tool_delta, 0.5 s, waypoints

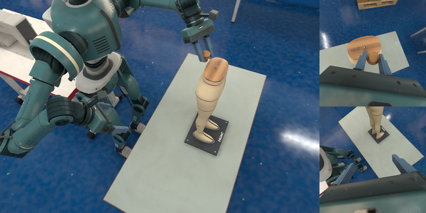R -191 613 353, 45 82 35, 61 0 -79, 108. L 139 568 583, 34 80 -49, -82 0 -57, 33. Base. Camera 1175, -5 84 54, 100 6 0

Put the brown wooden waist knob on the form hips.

L525472535511500487468 B500500500
